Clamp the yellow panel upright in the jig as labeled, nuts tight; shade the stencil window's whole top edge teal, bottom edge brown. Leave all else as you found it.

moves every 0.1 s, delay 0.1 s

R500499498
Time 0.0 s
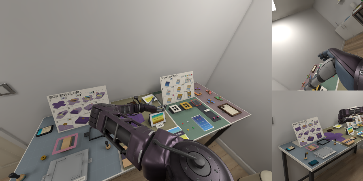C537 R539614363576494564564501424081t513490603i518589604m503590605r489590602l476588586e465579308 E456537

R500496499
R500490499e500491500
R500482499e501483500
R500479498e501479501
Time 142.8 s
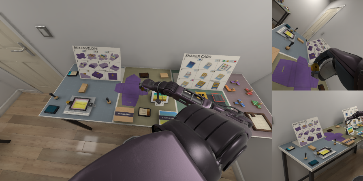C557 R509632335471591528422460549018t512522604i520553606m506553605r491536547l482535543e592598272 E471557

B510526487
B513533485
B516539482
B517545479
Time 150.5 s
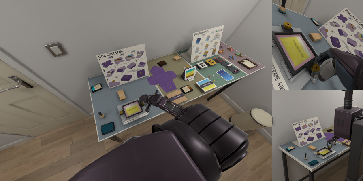C557 R511673327500600500439500579018t510521604i520552604m505552605r491536547l482535543e578614269 E471557

R499501499500555499500t503512498i499494499m500496499
R499501499500534499500t501502500i500499500m500499500
R499501499t500498500i500501500m500501500
R499501499500503500500t501496500i500503500m500503500
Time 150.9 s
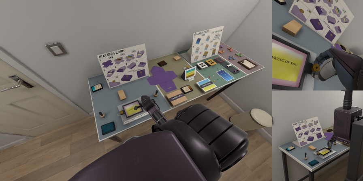C557 R513673327500600500495500600020t509521605i520553605m505554606r491536547l482535543e555628249 E472557

Rt502495500i500506500m500507500r500499501l500500501
Rt502496500i500507500m500508500l501498502
Rt502499500i500505500m500505500r500500504l500499504
R499500500i500502500r500499503l500499503
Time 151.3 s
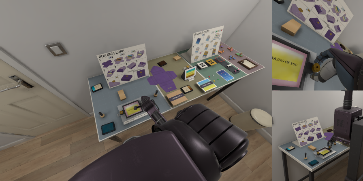C557 R512673326500600500496500600031t511516604i520560605m505561605r492535548l482534544e553628248 E471557

R500500500r500499506
R502500500l500500501
R503499500500491500500l500500501
R501499500500470500500r500500502l500500501
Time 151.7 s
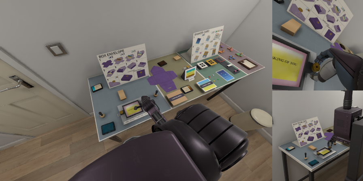C557 R513673326500600500495500600032t512517604i520561605m505562605r492534554l482533547e554628248 E471557

R500500500500450500500l500500501
R499500500500439500500l501500501
R499500499500439500500l501500501
R499500499499443500500l500500501
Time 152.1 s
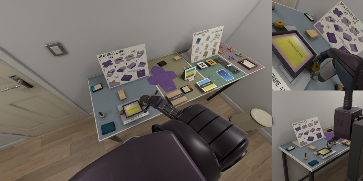C557 R512673326501600501435500576031t512517604i520561605m505562605r492534555l482533548e574618263 E471557

R500500499499446500500t500505500i500496500m500495500l500500502
R502500501499448500500
R503499502499449500500t500505500i500496500m500494500
R501499501499446500500t500504500i500496500m500499500
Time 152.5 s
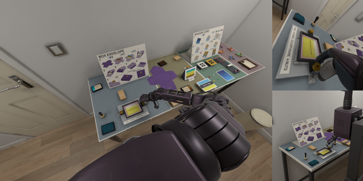C557 R513673326501600500401501514024t512521604i520558605m505558606r492534555l482533550e584599290 E471557

R499499499499442501500t501502500i500499500m500497499
R499498498499453501500t501507498i499495499m500495498r500500499l500500499
R499498499499475501500t501512496i499493498m500492497r500500497l501500498
Rt501515495i499492498m500490496
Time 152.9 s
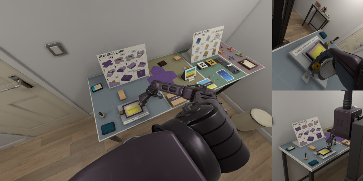C557 R513673326500600500414500449021t513524604i520558605m505558606r492534555l482533550e576599300 E471557

Rt500510497i499493498m500492497l501500498
Rr500500498l500500498
R500499499500505500500t500514496i499492498m500490497r500500498
R500499499501525500500t501524490i498487496m499485494r500500498l500500498
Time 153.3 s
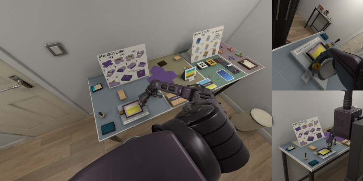C557 R513673326500600500415500448019t514525604i520557605m505557605r492534552l482533547e574600301 E471557

R500499499501546499500t502526489i498486496m499485494r500500498
R500499499501555499500t503528488i498485496m499483493r500500498l500501498e527492477
R498499499500555501500t504528487i498484495m500483492r500501498e520507466
R497499499500555501500t503526489i498485495m501483493l500501498e510527448
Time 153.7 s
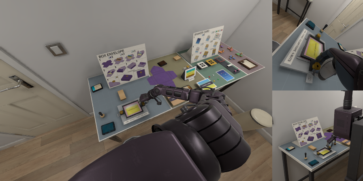C557 R513673326502600500400502503017t512526604i520556605m504556605r492534549l482534545e582597296 E471557

R498499500501558501500t503523490i498487495m501486494r500501498
R499499501501560500500t502518493i498492497m500490496e477554420
R500498501502561500500t502515495i499494498m499491497
R501498501501563499500t501507499i499497500m500496499
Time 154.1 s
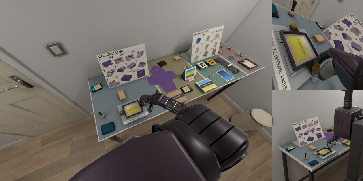C557 R512673326500600499430500571018t511525604i520555605m505556605r492535548l482535543e581611272 E471557

R501499501501563499500t499500500i500500501m501500500r500500501e424541440
R501499501500530499500t500498500i500502500m501503500
R500500501501484499500t500496500i500503500m500505500
R500500501500450499500t501494499i500506499m500506499r500500502l500499502e566464552
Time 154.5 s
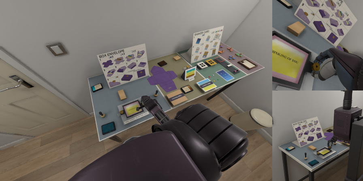C557 R514672327500600500481500598022t511522604i521557606m506558606r492535548l482535543e560627250 E472557

R500501500500439500500t501494500i499504500m500503500r500498503l500499504
R499500499499439500500t501497500i499502500r500499505
R498500498499443500500
R499499499499446500500t500505500i500495500m500495500r500501504l501499504
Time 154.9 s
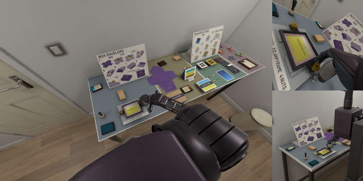C557 R512673326501600501417500556032t512517604i520561605m506562605r492533552l482533547e581611273 E471557

R503500501499449500500i500495500m500494500
R504500502499451500500t500505500i500495500
R501499500499447501500t500504500i500496500m500499500
R499499498499447501500t500503500i500499499
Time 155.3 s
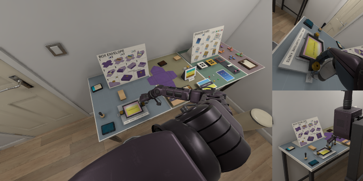C557 R513673326501600500400501491024t512522604i520559606m506558606r492534555l482532550e582596295 E471557

R499499498499479501500t501505499i499494499m500495498l500500499
R500499499500523500500t502517495i498489497m499488496r500500498l500500498
R501499499500551499500t503529487i498483495m499483493e525492479
R500499498500555500500t504532484i498481493m499482492r500500497l501500498e522504468
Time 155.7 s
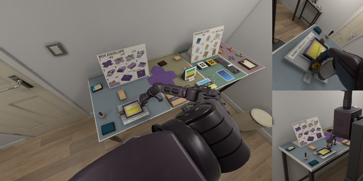C557 R513673326501600500402501480019t513525604i520556605m505557605r492534554l482532549e579598298 E472557

R498499499500556501500t504530486i497480493m500481492l501500498e513524451
R497498499501557501500t504527487i497482493m500482492r500500498e500541434
R498498500502560501500t504524490i497486495m499485494r500500498l500500498
R499498501502562500500t505520493i498490497m498488496r500500498l500500498
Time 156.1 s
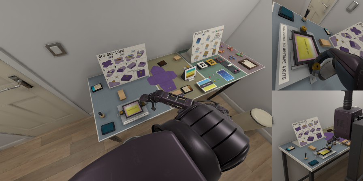C557 R512673326501600499414501552017t511525604i521554605m507556605r492534552l483533547e583605281 E471557

R501498501501564500500t503510497i498495499m499494498r500500499l500500499
R501498501501563500500t500501500i499500500m501500500r500500501l500500501
Rt499498500i500502500m501503500e453522465
R500499501501494499500t499497500i500503500m501505500
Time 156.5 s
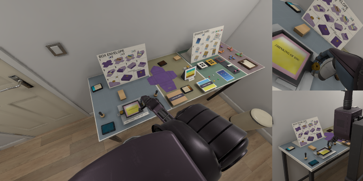C557 R513673326499600500480500598020t512523604i521556606m506556606r492534551l483533546e564625253 E471557

R500500501500456499500t500493500i500506500m501506500r500500501l500500501
R501501500500440500500t501494500i499504500m500504500r500500502l500500501
R499500500499439501500t501496500m499501500l500500501
R498499499499442500500t501499500l500500502
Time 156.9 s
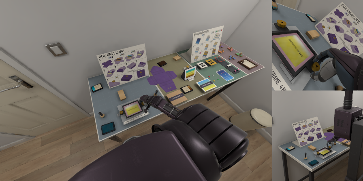C557 R512673326501600501432500574031t511517604i521561606m506562606r492534553l482533548e575617264 E471557

R499499499499446500500t501506500i499494500m499494499r499500502l500500502
R502500500499449500500
R503499502500451500500i500494500m500494500
R501498501500447501500t500504500i500499500m500498500r500500501
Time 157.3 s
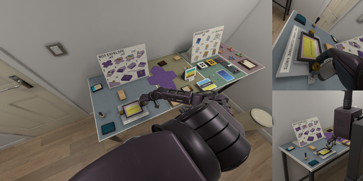C557 R513673326502600500401501511023t513522604i520557606m505558605r491534555l482533550e584598291 E471557

R500499499499444501500t500505499i499494499m500497499
R499499498499472501500t502516495i498488496m500492496r500500498l500501498
R500499499499516500500t503525489i498482494m500486494l501500498
R501499499500547500500t503525489
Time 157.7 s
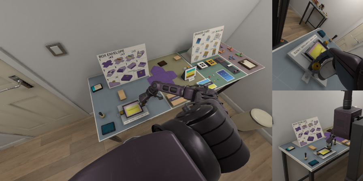C557 R513673326501600500408501462019t513525604i520556606m505556605r492534554l482533549e577599299 E471557

R500498498500554500500t503526488i498482494m499486494r500500498l501500498e523500471
R498498498500555501500t503525489r500500498e515520454
R497498498501556501500t503523490i496484494r500500498l500500498
R498498499501560501500t504520492i496487496m500489496r500500498l500500498e486550424
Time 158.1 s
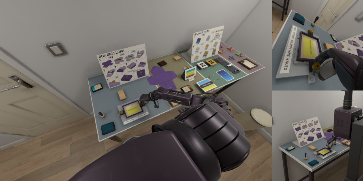C557 R513673326501600499405501531017t511526604i522555605m504556605r492534552l483533547e584600289 E471557

R499498501502562500500t504517494i497490497m501491497r500500498
R500498502501564500500t503511497i499494498m501495498r500500499
R501498501501564499500t500503500i501498500m500499500r500500501l500500501
R501498501501546500500t499499500i501501500m499502500e445527459
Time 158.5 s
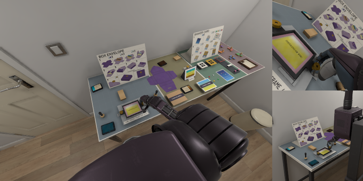C557 R513673326500600499457501590019t512524604i521556606m505555605r492533550l482533545e572620260 E471557

R501498501501504500500t498497500i500503500m499504500
R500499501501462500500t499494499i499505499m499506499r500500501l500500501
R500501500500442500500t501494500m500505500r500500502l500500501
R499501500500439500500t501496500i499503500m501502500r500501503l500500502
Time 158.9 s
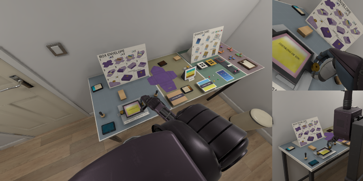C557 R513673327500600500453500588027t511520604i521559605m504560605r492533552l482533546e568623256 E472557

R498500499499442500500l500500502
R498499499499445500500t501505500i499496500m501496500r500500503l501500503
R502499500499449500500i500495500
R503499502500451500500i500495500m500496501r500500501
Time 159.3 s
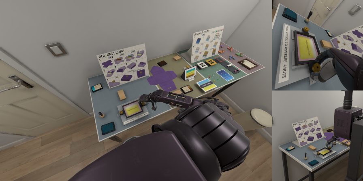C557 R512673326501600500404501530028t512519604i520559605m505560605r492534555l482533549e584602285 E471557

R501499501499449501500t500504500i500495500m500496500
R499499499499443501500i500499499m500501500
R499498498499451501500t500501500i499496499m500498499
R499498499499472501500t501512496i499490497m500492497r500500498l500500499
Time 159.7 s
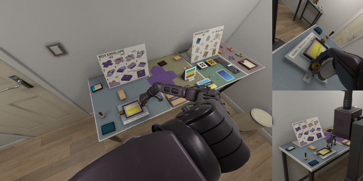C557 R513673326501600501408501461022t512523604i520558606m505559605r492534556l482533550e579598298 E471557

Rt503525489i498484495m500485494l500500498
Rt503525489r500500497
Rt502522491i498486496m500487495l501500498
R500499499500504500500r500500498l501500498
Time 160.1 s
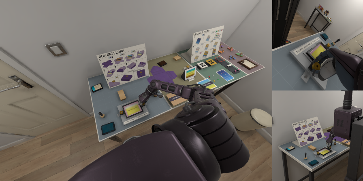C557 R513673326500600500415500448017t513526603i521556605m505556605r492534553l482533548e574600301 E471557

R500499499501523499500t502521492r500500498
R500500499501544499500t502520493i497488496m500489496r500500498l500500498
R500500499501556499500e528491478
R499499499500556501500t503521492i497487496m499488496r500500498l500500498e521505467
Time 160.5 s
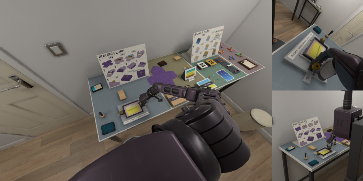C557 R513673326501600500402501482018t512526604i521555605m505556605r492534551l483533546e579598298 E471557

R498499499500555501500e512525449
R498499499501556501500t503519493i498488496m499489496r500500498l500501498
R498499500501559500500t503518494i498490497m500491497
R499499501501562500500t503516495i499491497m500492497e457556419
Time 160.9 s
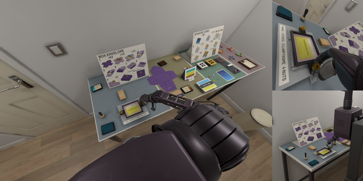C557 R512673326500600499416500554018t512525604i520555605m504556605r492534549l482534544e583605280 E471557

R501499502501563500500t501508498i499496499m500496499
R501499501501563499500t499500500i500501500m500501500r500500501l500499501
R501499501501534499500t499498500i500502500m500503500
R500500501501489499500t499496500i500504500m500505500
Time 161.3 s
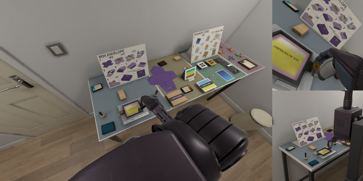C557 R513673326499600500483500598021t513523604i520557605m504556605r492534549l482533544e563625252 E471557

R500501501500452499500t500494500i499504500m500505500r500500502l500500501
R500501500500439500500t500495500m500503500r500500503l500500503
R499500499499439500500t500497500m501501500
R498500498499441500500l501499502
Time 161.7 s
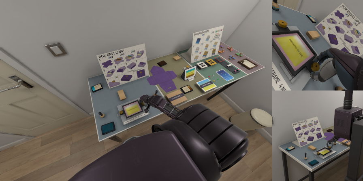C557 R512673326500600501431500573031t512518604i520561605m504561605r492533551l482533546e575617264 E471557

R499500499499443500500t500506500i500495500m501495500r499500504l500500503e515449574
R503500501499447500500t500505500
R503499502500448500500t500505500i500494500m500495500
R501498500500444500500t500504500i500496500m500499500
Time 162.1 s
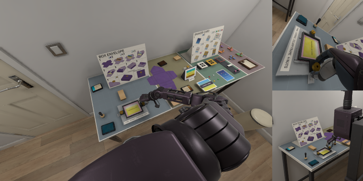C557 R513673326501600500400501507023t512522604i520558606m506558605r491533555l482533549e584599290 E471557

R500498499499448501500t501507498i500494498m500495498r500500499
R500499499499484501500t502519494i499487496m499490496r500500498l501500498
R500500499500527500500t504529487i498483494m499484493r500500497
R501499498500553499500t503529486
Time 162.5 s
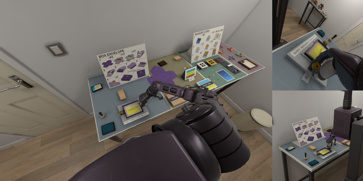C557 R513673326501600500406501465018t513525604i521556605m505556605r491533554l482533549e577600298 E471557

R499498498500557501500t503528487i497484494r500500498l501500498e521505465
R498498498500557501500t504525488r500500498e510527446
R497498499501558501500t504524490i497486495m500487494r500500498l500500498
R498498501501561500500t504521491i498488496m500488495r500500498l500500498e475553421
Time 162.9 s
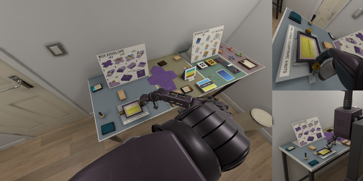C557 R512673325501600499408501538017t511526603i520555605m504556605r492533552l483533547e584602285 E471557

R499498501502562500500t504518493i498490497m500490496
R501498501501563500500t501509498i499496499m500496499l501500500
R501498501501562499500t499500500i500501500m500501500r500500501l500500501
R501498501501530499500t499498500i500502500m500503500e464516476
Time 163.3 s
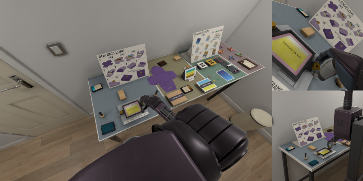C557 R513673326499600499465500594019t512525604i520556605m505556605r492533550l482533545e568622256 E471557

R500499501501485499500t499497500i500504500m500505500l500500501
R500500501501450500500t500494500i500505500m500506500r500500501l500500501
R500501500500439500500t501494500i500503500m500503500r500500503l501499502
R499500499499439500500r500501503l500500503
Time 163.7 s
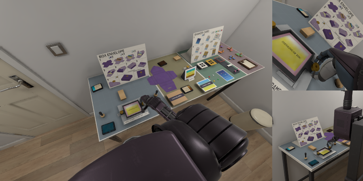C557 R513673327500600501446500584029t511520604i520561605m505561605r492533552l482533547e569622257 E472557

R498500498499441500500t501499500m501499500r500501503
R499499499499444500500t501505500i499495500m501496500l500500502
R503500501499447500500
R503499502499447500500i500495500m500496500
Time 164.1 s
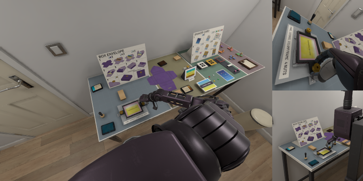C557 R512673326501600501403501522027t513519604i520559605m505560605r492534555l482533550e584601286 E471557

R500499500499444501500t500503500i500495500m500496500
R499498499499451501500t500503500i500499499m499500500
R499499499499489501500m500501500
R501499499500531500500t500506499i499494499m500496499
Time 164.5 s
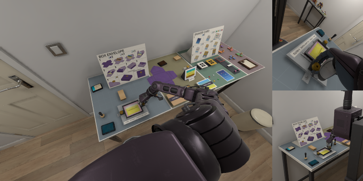C557 R513673326500600501410500457022t513523604i520558605m505558605r492534555l482532550e577599298 E471557

R501500498500554500500t501519494i498487497m500489496r500500498l500501498e525495475
R498498498500556501500t503527489i498482495m499484494l501500498e519510461
R497499499500557501500t504528487i497481493m499483492r500500497e508530444
R497498500501558501500t505528486l501500498e493545429
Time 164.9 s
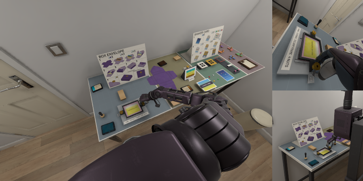C557 R513673326501600499402501522017t512526604i520555605m504556605r492534554l482533548e583599291 E471557

R499498501501561500500t505527488i498485495m500487494r500500498
R500498502502562500500t504522491i499488496m501490496
R501498502502563499500t501510498i499495499m501496499
R501498501501561499500t499499500i499501500m500501500r500500501l500500501e423539441
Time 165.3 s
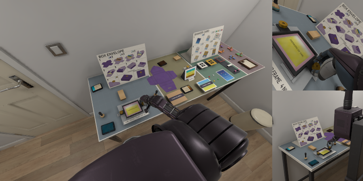C557 R512673326499600500448500585017t513525604i521555605m505555605r492534552l483533547e575618263 E471557

R501498501501526499500t499497500i499502500m499503500
R500499501501481499500t499496500i499504500m499505500e530486520
R501500501500448500500
R500501500499440500500t500498500m500501500
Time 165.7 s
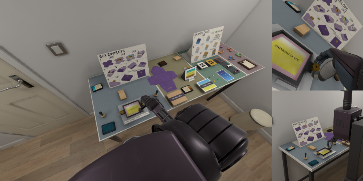C557 R513673327501600501462500592025t512521604i520559606m504559605r492534553l482533548e564625253 E472557

R499500499499440501500t500498500r500500501l500500501
R498500499499441500500t501500500i500498500m501500500r500500503l500500503
R500499500499445500500t501505500i500494499m501496500
R503499501500448500500t500504500
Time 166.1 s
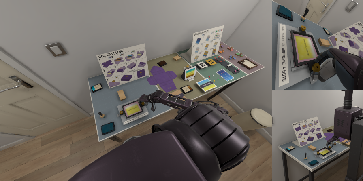C557 R512673326501600500407501537027t512520604i519559606m504560605r492534555l482533549e583605281 E471557

R502499501499448501500t500504500i500495500m501496500
R500499500499444501500t500501500i500499500m501500500
R499499498499446501500t501515495i499491497m500493497r500500498l500500498
R500498498499465501500t503528488i498484494m499486494
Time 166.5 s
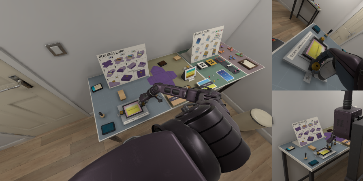C557 R513673326501600500406501466022t513523604i520558606m505558605r492534556l482533550e579598297 E471557

Rt504532484i498482493m499483492r500500497l501500498
R500498499500498500500t502523490i498487496m500488495l501500498
Rt502522491r500500498
Rt502526488i498485495m500486494r500500498l500500498
